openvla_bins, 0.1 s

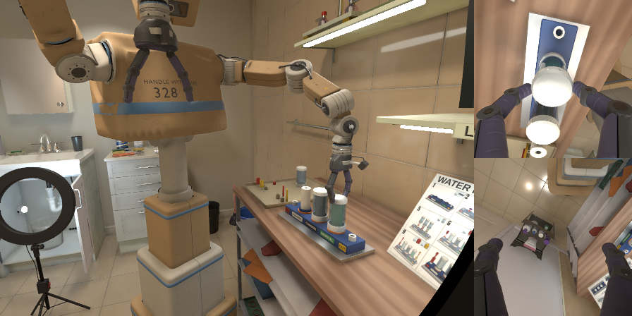R -165 -136 559, 2 98 22, 70 -17 69, 126, tips 0 -74 146, 0 74 147. L 336 128 845, 1 98 22, -82 14 -56, 49, tips 0 32 146, 0 -34 147. Base. Camera 1286, -2 -98 -22

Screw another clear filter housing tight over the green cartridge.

128 128 128 128 128 128 255 128 128 128 128 128 128 128 128 128 127 130 128 74 128 132 128 128 123 129 128 128 128
